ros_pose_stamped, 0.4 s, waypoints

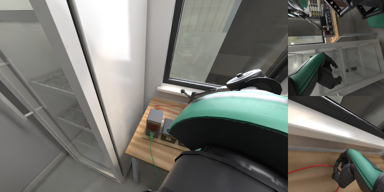R 217 -797 837, 15 -5 -99, -15 -99 3, 0, tips 18 38 107, 19 51 108, 7 45 63, -10 42 56, -22 41 51. L 418 307 998, 71 -26 -65, 35 94 0, 17, tips 14 -25 124, 15 -70 126, 7 -43 74, -10 -40 66, -22 -39 60. Base. Head -46 34. Camera 80 -63 1409, 55 -59 -59, -72 -70 3
right_pose: {position: {x: 0.2171, y: -0.7966, z: 0.8368}, orientation: {x: 0.994, y: -0.072, z: 0.076, w: 0.019}}
right_gripper: {position: 0.0000}
right_thumb: {thumb_x: 0.0175, thumb_y: 0.0381, thumb_z: 0.1068}
right_index: {index_x: 0.0191, index_y: 0.0514, index_z: 0.1084}
right_middle: {middle_x: 0.0067, middle_y: 0.0445, middle_z: 0.0630}
right_ring: {ring_x: -0.0098, ring_y: 0.0419, ring_z: 0.0564}
right_little: {little_x: -0.0217, little_y: 0.0411, little_z: 0.0513}
left_pose: {position: {x: 0.4182, y: 0.3065, z: 0.9976}, orientation: {x: 0.162, y: 0.895, z: -0.073, w: 0.409}}
left_gripper: {position: 0.0168}
left_thumb: {thumb_x: 0.0145, thumb_y: -0.0248, thumb_z: 0.1240}
left_index: {index_x: 0.0154, index_y: -0.0697, index_z: 0.1257}
left_middle: {middle_x: 0.0067, middle_y: -0.0433, middle_z: 0.0743}
left_ring: {ring_x: -0.0101, ring_y: -0.0403, ring_z: 0.0658}
left_little: {little_x: -0.0215, little_y: -0.0388, little_z: 0.0596}
base: {forward: 0.0000, left: 0.0000, turn_left: 0.000}
head: {pan: -0.798, tilt: 0.602}

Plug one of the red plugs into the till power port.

right_pose: {position: {x: 0.2176, y: -0.7959, z: 0.8401}, orientation: {x: 0.995, y: -0.070, z: 0.075, w: 0.020}}
right_thumb: {thumb_x: 0.0176, thumb_y: 0.0434, thumb_z: 0.1037}
right_index: {index_x: 0.0200, index_y: 0.0463, index_z: 0.1051}
right_middle: {middle_x: 0.0067, middle_y: 0.0443, middle_z: 0.0631}
right_ring: {ring_x: -0.0106, ring_y: 0.0433, ring_z: 0.0560}
right_little: {little_x: -0.0215, little_y: 0.0415, little_z: 0.0516}
left_pose: {position: {x: 0.4183, y: 0.3064, z: 0.9975}, orientation: {x: 0.162, y: 0.895, z: -0.073, w: 0.409}}
left_gripper: {position: 0.0170}
left_thumb: {thumb_x: 0.0141, thumb_y: -0.0251, thumb_z: 0.1239}
left_index: {index_x: 0.0154, index_y: -0.0699, index_z: 0.1256}
left_middle: {middle_x: 0.0066, middle_y: -0.0434, middle_z: 0.0745}
left_ring: {ring_x: -0.0102, ring_y: -0.0404, ring_z: 0.0659}
left_little: {little_x: -0.0211, little_y: -0.0393, little_z: 0.0593}
base: {forward: 0.0002, left: -0.0001, turn_left: 0.000}
